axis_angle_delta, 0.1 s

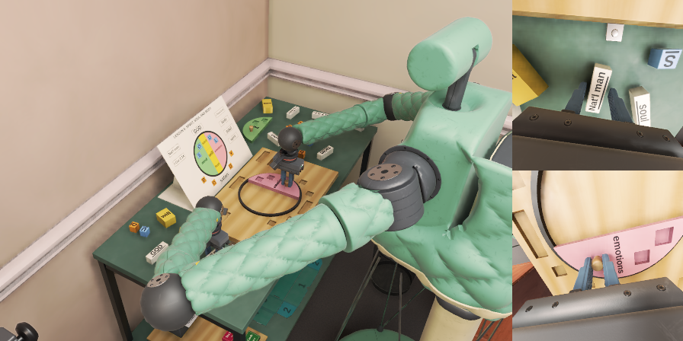R 602 -116 57, 1 0 -100, 99 15 1, 18. L 599 316 25, -1 0 -100, -100 1 1, 40. Base. Camera -178 1064 1236, 49 -61 -62, -79 -62 0

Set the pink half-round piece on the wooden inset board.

right position: 0.1 -0.1 -0.2; rotation: -0.17 -0.99 0.00 0.7; gripper: 3.3
left position: 0.0 0.0 0.0; rotation: 0.59 -0.81 -0.01 0.4; gripper: 0.1
base: 0.0 0.0 0.0
